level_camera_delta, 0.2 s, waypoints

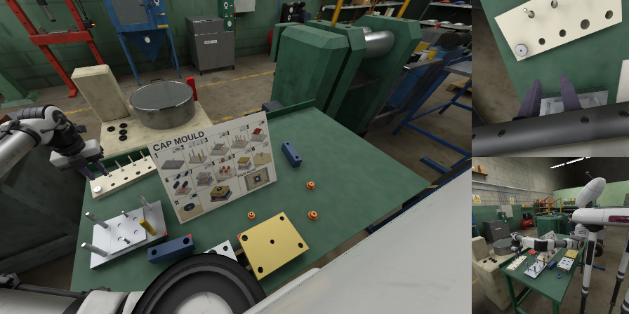R -475 463 354, 0 100 0, 87 0 50, 28. Base. Head -26 47. Camera 606, 0 73 68, 100 0 0

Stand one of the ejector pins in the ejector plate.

R466513542500498501500
